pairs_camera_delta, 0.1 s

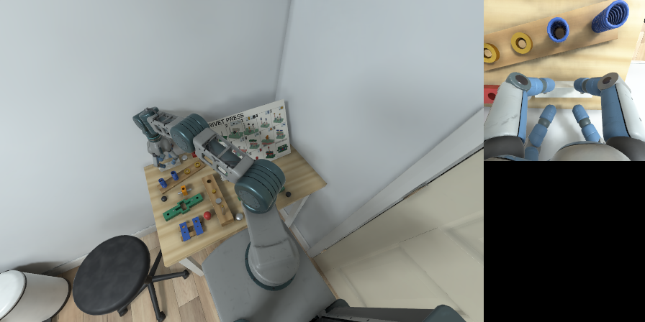R -383 -4 937, 0 62 79, -96 -22 17, 48, tips 0 -34 157, 34 0 157, 0 33 157, -33 0 157. Base. Head -28 52. Camera 794, 0 -62 -79

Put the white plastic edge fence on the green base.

position x=+0 y=+2 z=+4 grip=+1 index index_x=+0 index_y=+0 index_z=+0 middle middle_x=+0 middle_y=+0 middle_z=+0 ring ring_x=+0 ring_y=+0 ring_z=+0 | base forward=+0 left=+0 turn_left=+0.0 | head pan=+0.1 tilt=+0.0
